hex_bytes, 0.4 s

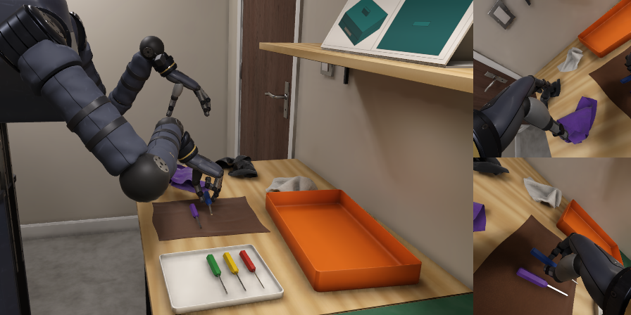R -69 470 1188, 0 100 -1, 97 0 24, 5, tips 17 33 124, 16 61 125, 7 45 63, -10 43 56, -22 42 51. L -146 280 1425, 0 100 0, -98 0 -20, 96, tips 15 12 123, 21 -106 124, 4 -106 125, -13 -107 122, -28 -104 102. Base. Camera 520, 1 28 96, 100 -2 0

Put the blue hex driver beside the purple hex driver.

8047FC8B3800800800FFF7EE8008018067F4804800800800800800800800800800800800800800800800000800800800800800800800800800800800800800800800800800800
